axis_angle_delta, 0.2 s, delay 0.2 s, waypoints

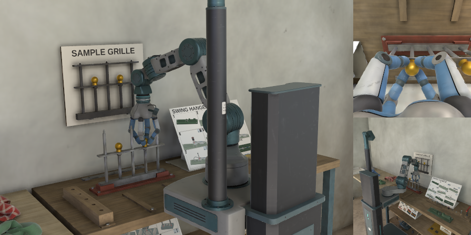R 560 -39 175, 0 0 -100, 77 64 0, 22, tips 0 -20 157, 20 0 157, 0 20 157, -21 0 157. Base. Camera -860 964 600, 76 -63 -19, -64 -77 -2

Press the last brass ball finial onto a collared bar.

position: 0.0 0.0 -1.1; rotation: -0.15 0.99 0.09 0.2; gripper: 0.6; thumb: 0.0 2.4 -1.4; index: -3.5 -0.1 -2.4; middle: 0.0 -3.5 -2.4; ring: 3.6 -0.1 -2.5
base: 0.0 0.0 0.0
